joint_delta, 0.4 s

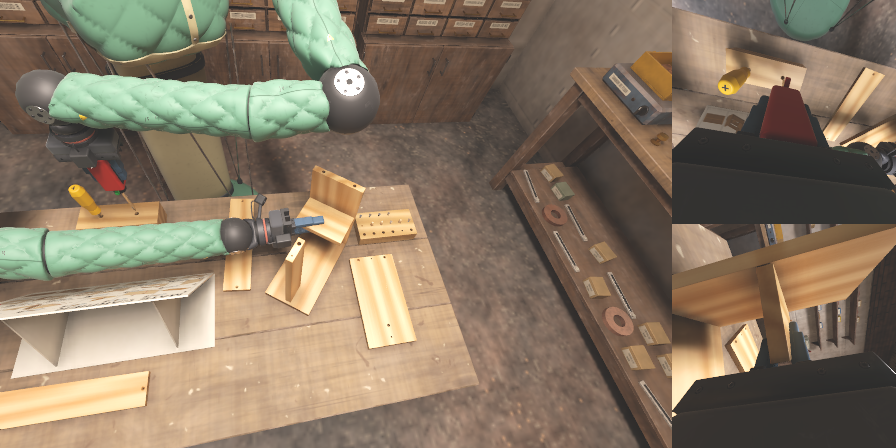R joints 43 36 -87 105 63 14 73, 634 107 158, 36 93 0, 0 0 100, 16. L joints 75 -5 -105 120 71 -86 102, 319 -254 234, -2 1 -100, 43 90 1, 42. Torso joints 890. Base. Camera 950 -182 868, -35 39 -85, 58 80 13

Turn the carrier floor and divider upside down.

R500500500499500501500484 L495499493494493504498490 B500500500
